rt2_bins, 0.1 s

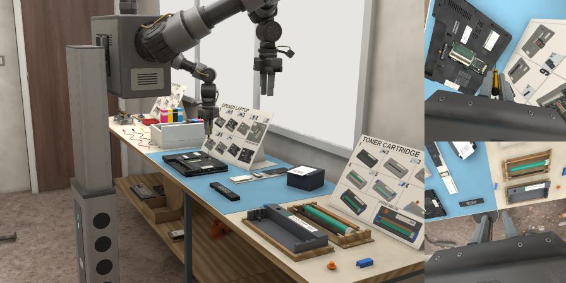R 448 -291 1242, 0 0 -100, -1 -100 0, 30. L 567 364 954, 0 0 -100, 96 29 0, 14. Base. Camera -498 -1609 1457, 47 85 -24, 88 -48 0

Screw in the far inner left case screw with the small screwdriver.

0 128 128 128 128 128 128 186 128 128 128 129 128 86 255 128 128 128
